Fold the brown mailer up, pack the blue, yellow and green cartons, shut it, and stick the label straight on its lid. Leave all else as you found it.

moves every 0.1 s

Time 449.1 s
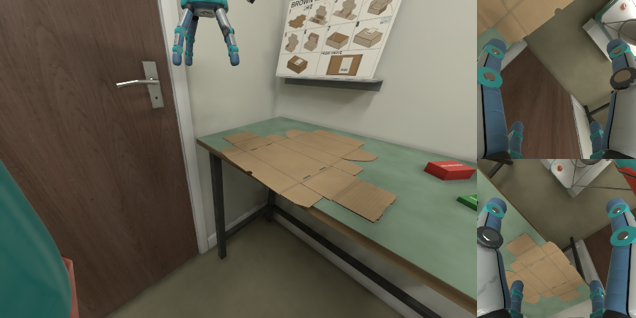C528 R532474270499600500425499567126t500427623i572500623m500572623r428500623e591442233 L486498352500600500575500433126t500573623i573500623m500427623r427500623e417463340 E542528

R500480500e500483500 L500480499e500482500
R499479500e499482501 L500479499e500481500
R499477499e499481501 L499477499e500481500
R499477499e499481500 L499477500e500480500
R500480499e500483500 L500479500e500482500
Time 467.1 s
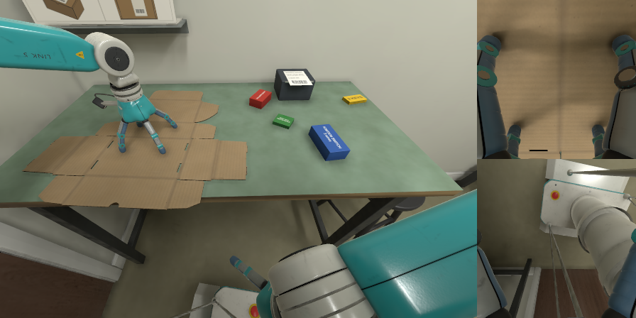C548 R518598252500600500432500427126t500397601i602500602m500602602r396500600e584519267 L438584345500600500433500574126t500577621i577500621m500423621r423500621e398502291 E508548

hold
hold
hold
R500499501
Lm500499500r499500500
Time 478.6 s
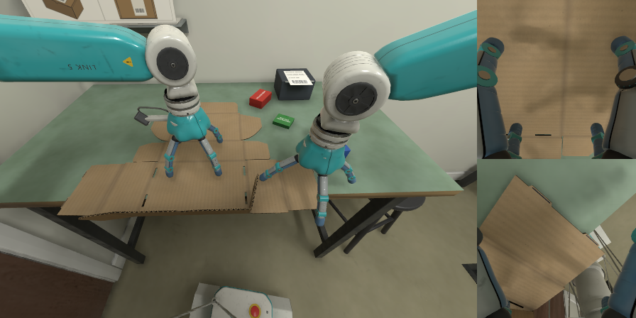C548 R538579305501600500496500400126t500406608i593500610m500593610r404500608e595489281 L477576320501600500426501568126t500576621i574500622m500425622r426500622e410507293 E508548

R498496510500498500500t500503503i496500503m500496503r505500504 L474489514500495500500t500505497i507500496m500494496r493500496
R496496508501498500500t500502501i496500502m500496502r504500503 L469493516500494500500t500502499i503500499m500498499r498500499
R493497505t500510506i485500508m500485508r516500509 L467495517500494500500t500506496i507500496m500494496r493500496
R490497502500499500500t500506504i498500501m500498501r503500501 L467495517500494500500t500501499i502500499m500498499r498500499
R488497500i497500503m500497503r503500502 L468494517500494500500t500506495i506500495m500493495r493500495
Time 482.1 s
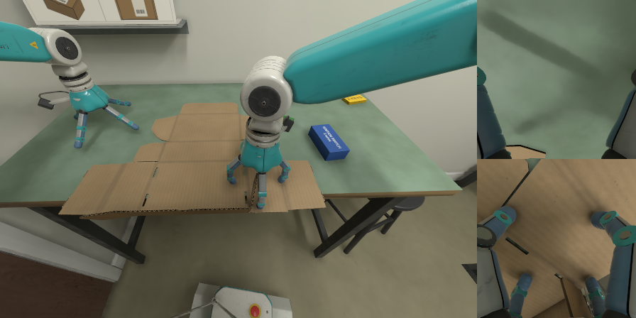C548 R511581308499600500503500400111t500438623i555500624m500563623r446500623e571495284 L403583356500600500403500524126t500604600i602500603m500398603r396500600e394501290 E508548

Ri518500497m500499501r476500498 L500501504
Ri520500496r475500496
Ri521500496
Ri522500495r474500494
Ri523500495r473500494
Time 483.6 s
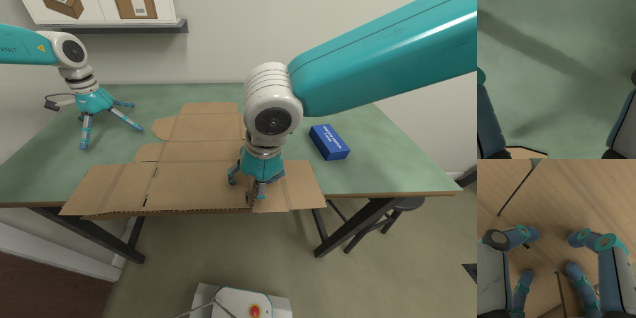C548 R511580307500599517503517402046t500465623i525500622m500525621r448500626e573493284 L407585356500600500403500523126t500605599i602500603m500398603r396500600e396502290 E508548

R505503500509500497500i536500501m500537503r489500496e498498501 L519507494
R504503499507500498500m500535501r487500495e497498501 L522505494
R503505497504500498500m500537499r494500498 L523503494
R503505496m500541497r499500500 L524501493
Rt500499500m500545495 L524500493m500497496
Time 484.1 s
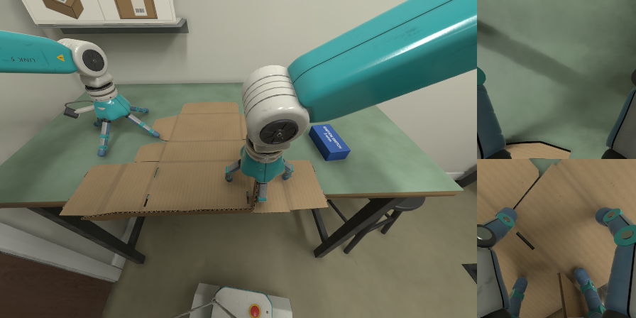C548 R512578308502597525503525403091t500439623i561500623m500543623r437500623e573490285 L419588352500600500403500524126t500605599i602500603m500398603r396500600e397504289 E508548

R503507497501500499500m500544492 L519500495i503500496
Ri501500500m500543489 L513500497
Rm500539488 L507500498m500496495
Rm500525490 L503500498
Rm500507497
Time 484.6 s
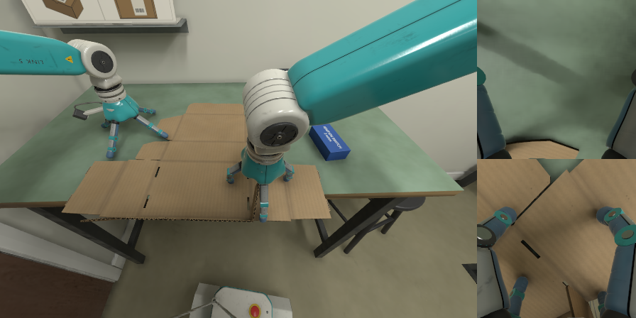C548 R512580307502597524503524403126t500438623i562500623m500586614r438500623e573491285 L424588351501600500403501524126t500605599i602500603m500396600r396500600e398505289 E508548

Rm500498502 L500499499500500501500m500497496
Rm500491505
Rm500486507 Lm500497496
Rm500482508
Rm500478509
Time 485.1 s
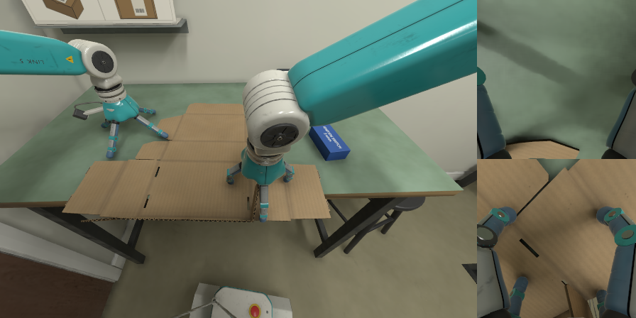C548 R512580307502597524503524403126t500438623i562500623m500583615r438500623e573491285 L424588351501600500403501523126t500605599i602500603m500396600r396500600e398505289 E508548

Rm500475509
Rm500471509r501500501 Lm500497495
Rm500469509
Rm500466508
R501503503m500464507
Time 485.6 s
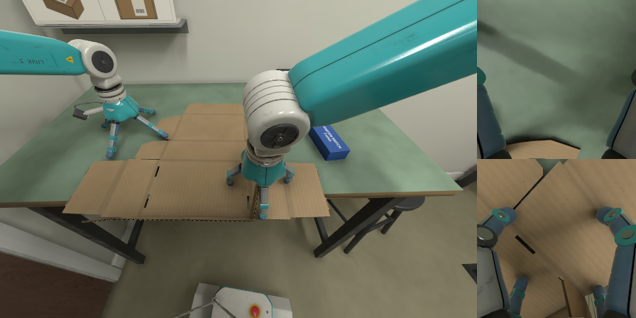C548 R512580306502597523503523403124t500439623i562500623m500576619r437500623e573491285 L424588351501600500403501523126t500605599i602500603m500395599r396500600e398505290 E508548

Rm500463506
Rm500462505r502500500
Rm500462505
Rm500462504 Lm500497495
R501503506m500463503r502500500
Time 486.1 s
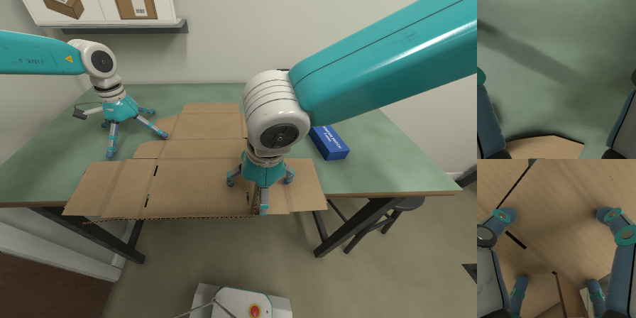C548 R512580306502597522504522403114t500439623i562500623m500566622r438500623e573491285 L424587351501600500403501524126t500605599i602500603m500395599r396500600e398505290 E508548

Rm500464502
hold
Rr499500500
Rm500467501r499500500 L499499501
L498496502
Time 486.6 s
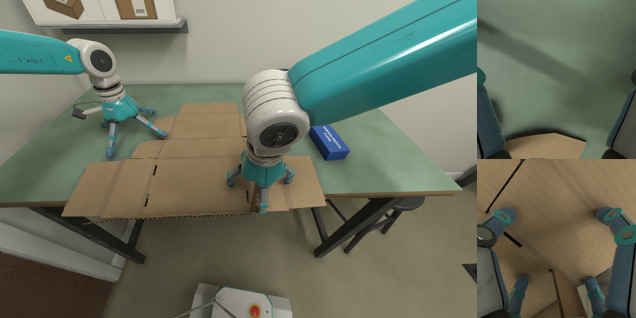C548 R512579306502598522504522403107t500439623i562500623m500560623r438500623e573491285 L424587351501600500403501523126t500605599i602500603m500395599r396500600e398505290 E508548

L496493503
L492491503
Rm500473500 L484492505
Rm500478500 L476495507
Rm500481500 L471499507
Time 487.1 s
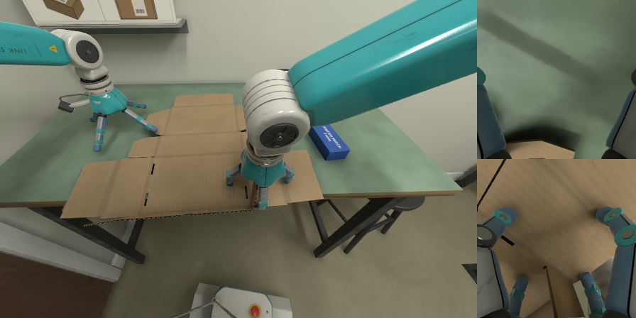C548 R512579306502597523503523403100t500439623i562500623m500552624r437500623e573491285 L416584353500600500403500524126t500605599i602500603m500395599r396500600e395502290 E508548

Rm500483501r502500501 L470501508m500496495
Rm500484501 L476502506
Rm500486501 L485501504m500497496
Rm500488501 L492501502m500498497
Rm500490501 Lm500499498
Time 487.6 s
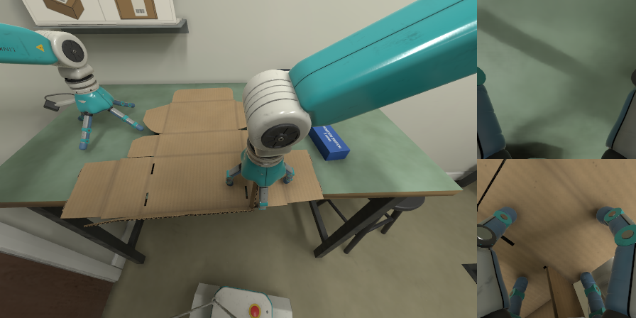C548 R512579306501597523504523403101t500439623i562500623m500553625r437500623e573491285 L406584356500600500403500524126t500605599i602500603m500396600r396500600e395502290 E508548

Rm500492501r503500500
Rm500493501 L500499501
R502504505503501499500m500495501
Rm500496501r503500501 L502501499500499500500
Rm500498501 L505504496500498500500
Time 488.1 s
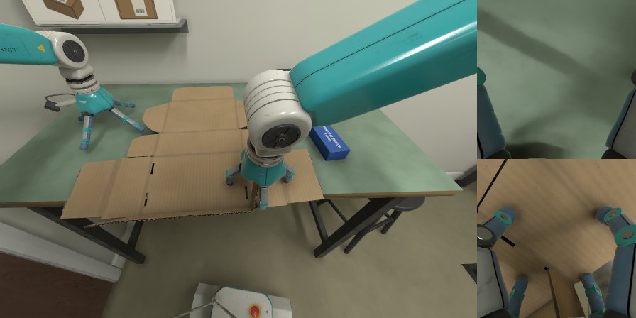C548 R512579306501597524504524403102t500439623i562500623m500554624r438500622e573491285 L407585355500600500403500523126t500605599i602500603m500398602r396500600e395502290 E508548

Rm500499501 L509505494500497500500
Rm500500501 L514506493500497500500
Rm500501501 L518505493500497500500
Rm500502501r504500502 L522503494
Rm500503500 L524501495
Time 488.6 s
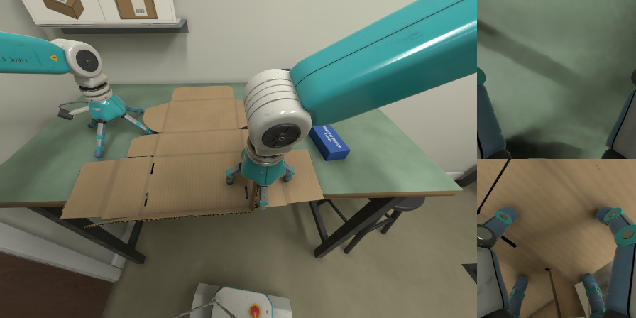C548 R512579307501597524504524403104t500439623i562500623m500556624r438500623e573491285 L416588352500600500402500518126t500605599i602500603m500398602r396500600e395504288 E508548

Rm500504500 L523500495
Rm500504499 L518500497
Rm500505499 L512499498m500496495
L507499499m500495494
Rm500505500
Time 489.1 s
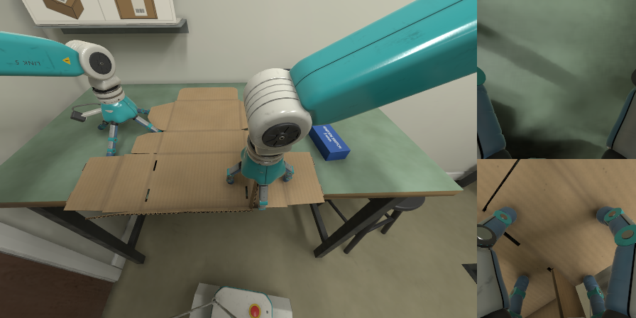C548 R512579307501597524503524403107t500439623i562500623m500559623r439500624e573491285 L424588350500600500402500518126t500605599i602500602m500396601r396500600e397505289 E508548

Rm500505500r502500500 Lm500495494
Rm500506500
Rr501500500
Rm500507499 Lm500498497
Lm500498498
Rm500507499r501500500 L500498498
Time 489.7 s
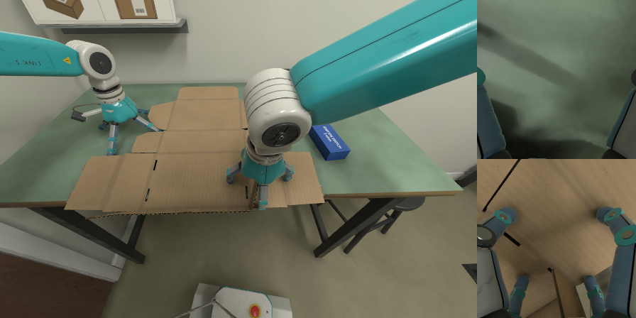C548 R512579307501597524503524403107t500439623i562500623m500559624r439500623e573491285 L424588350500600500402500518126t500605599i602500602m500396600r396500600e397505289 E508548

Rm500508499
Lm500498498
Rm500508499r500500501
Rm500508499
R502505500500500499500m500509499
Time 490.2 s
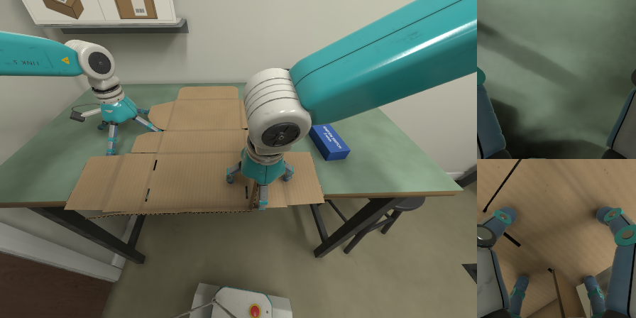C548 R512579307501597525503524403108t500439623i562500623m500560623r439500623e573491285 L424588350500600500402500518126t500605599i602500602m500396601r396500600e396505289 E508548

R503505501497500499500
R503503502493500499500
R502501503488500499500r501500500 L500499500
R501498505487498498500t500501500i499500500m500501500r501500500
R500496508489495498500t500507501i490500501m500488502r509500501 Lm500498497
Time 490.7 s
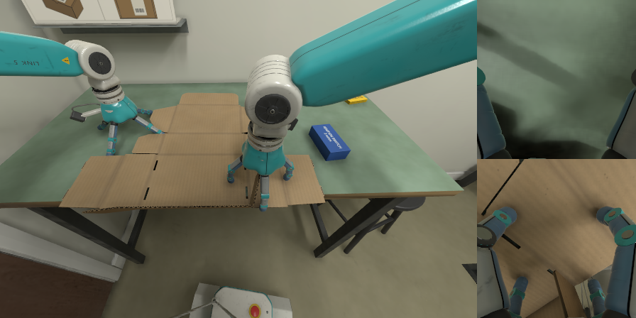C548 R513579308501600507505507400116t500439623i562500623m500568623r438500623e572491285 L424588350500600500402500518126t500605599i602500602m500396601r396500600e396505288 E508548

R500497509492494498500t500514501i480500501m500477503r519500502
R500501507496495498500t500522500i468500499m500465501r531500500 Lm500497496
R500505504499496499500t500522498i469500496m500467497r531500497
R501508502t500490499i514500499m500510498r488500498 Lm500495494
R502509500r476500498 Lm500495494
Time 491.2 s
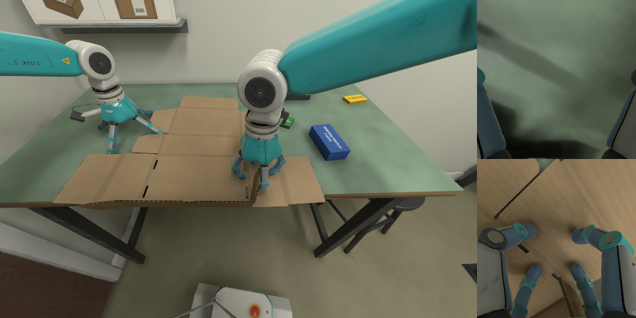C548 R512580312502600500514499401061t500460623i532500623m500534624r466500623e568492285 L424588350500600500402500518126t500605599i602500602m500397601r396500600e397505289 E508548

R503509500r466500498 Lm500495494
R500510499m500516498r464500497 Lm500495493
Rm500510498r462500496
R498509499m500508498r458500495 Lm500495493
Rm500501500r455500494 Lm500495493
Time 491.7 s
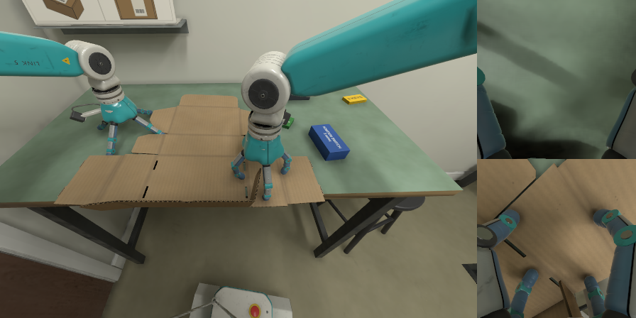C548 R513581312502600500514500401106t500442623i558500623m500562623r458500621e569493285 L423588350500600500402500518126t500605599i602500602m500397601r396500600e396505289 E508548

Rm500498500r454500492 Lm500494492
Rm500496501 Lm500494491
Li503500496m500493490
Rr499500500
Rt500504501i494500501m500492502r498500499 Lm500494491
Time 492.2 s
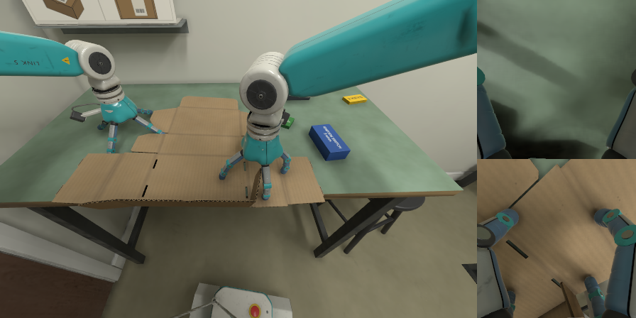C548 R513581313503600500514500401107t500441623i559500623m500561622r414500614e568493285 L423588350500600500402500518126t500605599i602500602m500395600r396500600e396505289 E508548

Rt500515501i480500500m500478501r514500507 Lm500494491
R499508496499500500500t500526499i464500496m500462497r529500510 Li503500497
R499509496499500501500t500534497i458500491m500451492r542500510 Lm500494491
R502510497i469500492m500458492r540500508
R505510497499500500500t500511500i494500500m500488499r533500507
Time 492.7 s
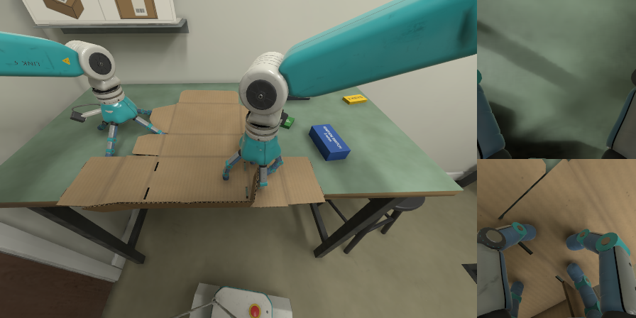C548 R511581312499600501514501401040t500467621i519500618m500521618r430500621e569493284 L424588350500600500402500518126t500605599i604500601m500395599r396500600e397505289 E508548

R506510497t500491503i517500506m500515506r522500507 Lm500494490
Rt500482503i526500507m500526507r516500505 Li502500497
R506510497499500497500t500479503i524500504m500524504r520500501
Rt500482502i523500503m500522503r516500500 Li502500498
Rt500487501i523500503m500520502r512500500
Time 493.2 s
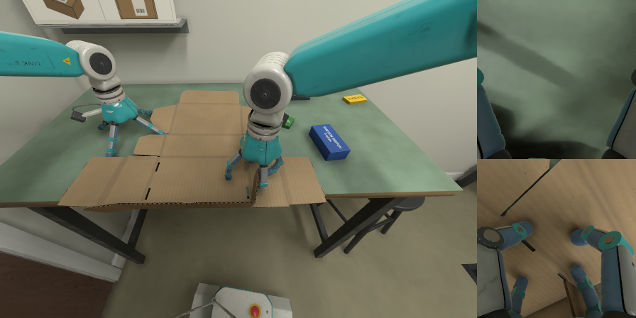C548 R511581312496600500514500401065t500456623i530500622m500535622r439500624e570494284 L424588350500600501402500518126t500605599i603500601m500395599r396500600e397505289 E508548

Rt500490500i523500502m500518501r505500500
R507512498500501497500t500492500i521500502m500518501r503500501 Lm500493490
Rt500495500i521500502m500516501r502500501
Rt500497500m500514501r502500501 Lm500493489
Rt500498500i519500502m500513501 Lm500493489
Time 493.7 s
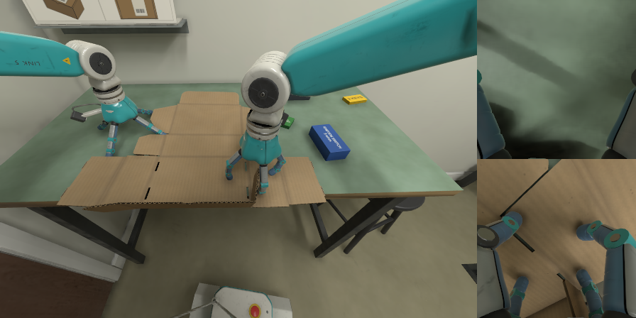C548 R511581312498600500514500401087t500444624i537500622m500545623r439500623e570493284 L424588350500600501402500518126t500605599i604500600m500395600r396500600e397505289 E508548

Rt500497499i520500501m500513500 L500498501m500493489
R507513498i520500501m500513500r503500500 L501498503499501500500m500493489
Rt500495500i523500501m500515500r500500501 L502497505499502499500m500493489
R506513497500501497500t500499500i522500501m500512500r504500501 L503496506500502499500
R506514497t500496500i531500499m500516499r499500501 L503496506501502499500m500493488
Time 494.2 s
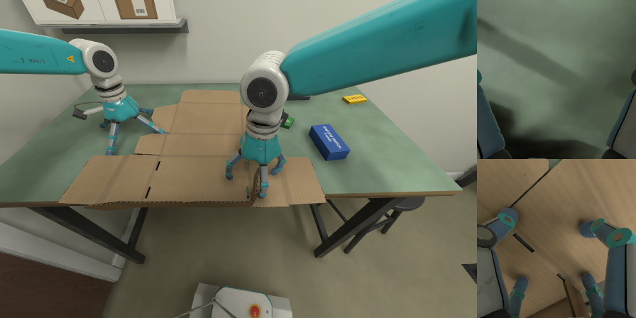C548 R511581313499600499513500401104t500440623i542500623m500558624r439500622e569493285 L424587352500600500402500521126t500605599i604500600m500395599r396500600e399505290 E508548

R506514497t500501500i530500498m500507499r504500501 L502496506500502499500m500493488
Rt500496500i537500496m500505500r499500502 L502496506m500493488
Ri538500493m500501500r498500501 L503497506500501499500m500493488
R507514497500499498500i534500492 L502497506500501499500m500493488
Ri511500496r499500501 L502496506499501499500m500493487
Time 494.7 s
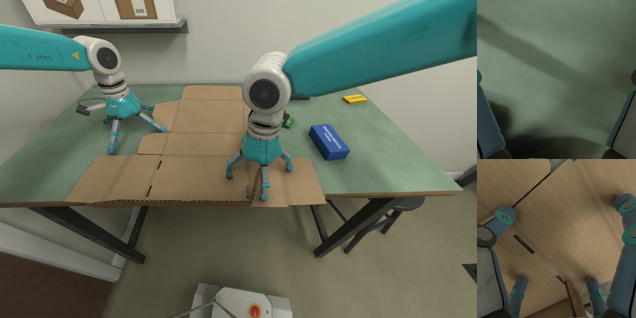C548 R512581313498600501513501401114t500438623i581500618m500565622r437500622e570493284 L425587354499600500403499524126t500605599i604500600m500395600r396500600e401504292 E508548

R504513496i490500504r499500502 L502496506499501499500
Rt500498500i483500506m500498501 L502495506500501499500m500492487
Rt500502501i501500500m500492502r505500502 L502493505500501499500m500492487
Rt500509501i497500502m500483503r515500502 L503487502500503498500m500492487
Rt500514502i491500504m500475503r523500502 L506479499499505498500m500492486
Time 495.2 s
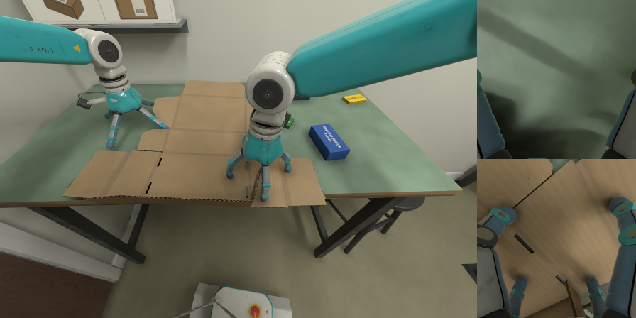C548 R512581313496600501513501401111t500440624i573500621m500565623r437500623e571493284 L426583356499600501405499530126t500605599i604500600m500396600r396500600e402503293 E508548

Rt500513501i488500504m500477502r522500502 L509475495499507499500m500492486
Rt500507501i493500502m500481502r518500503 L513474490499509499500m500492486
Rt500502500i499500500m500490501r513500502 L515476484499511498500m500491485
Rt500499500i503500499m500495501r509500502 L517478479499511498500m500490483
Rt500496500i506500498m500499501r505500502 L515484476498509499500m500489482
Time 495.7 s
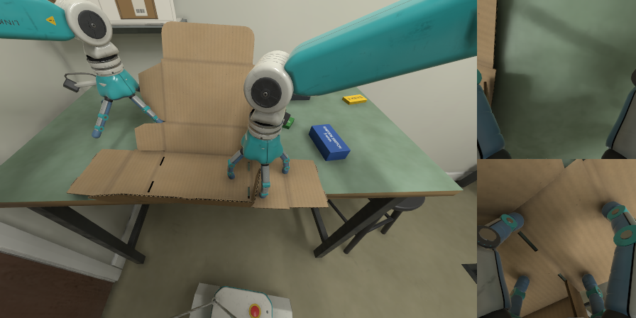C548 R512581313498600500513500401097t500446624i569500623m500557624r441500623e571493284 L431571350499600501410499544126t500605599i604500600m500398603r396500600e393497291 E508548

Rt500494500i506500499m500501501r502500502 L513489475498507499500m500488481
Rt500494500i506500499m500502501r500500502 L511493479m500488479
Rt500493499i504500498m500503500r499500501 L509496484498502499500m500486476
Rt500492499i503500498m500504500 L509497491498502498500m500484474
Rr497500501 L509498497m500483472
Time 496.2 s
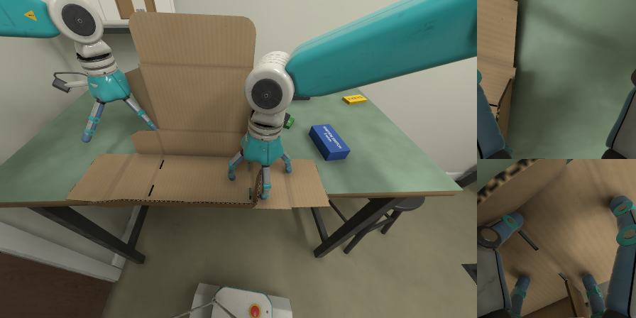C548 R512581312498600500515501401098t500446625i575500621m500557624r442500623e571493285 L432568343499600501412498548126t500605599i604500600m500402607r396500600e388496288 E508548

Ri503500499m500505500r496500500 L509499499m500482470
Lm500481469
Rt500492499 Lm500481468
L509498498m500481467
Lm500481466
L509498498m500480465
L508499498m500480464
Ri501500499 L508500498m500480464
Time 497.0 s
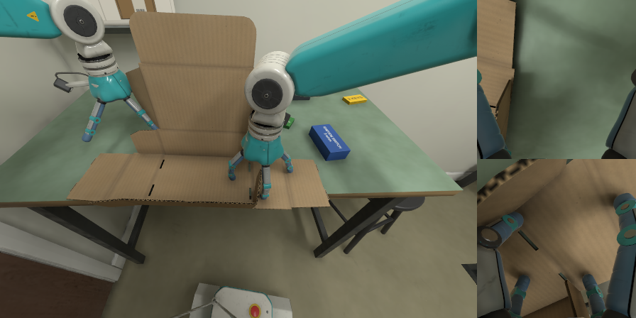C548 R512581312498600500515501401098t500446625i578500620m500557624r442500623e571493285 L431569344499600501412498548126t500605599i604500600m500400605r396500600e389496289 E508548

L507502499m500481464
L506503499m500481464
Rm500506500 L506503499m500482465
L505504499m500483465
L505505500m500483466
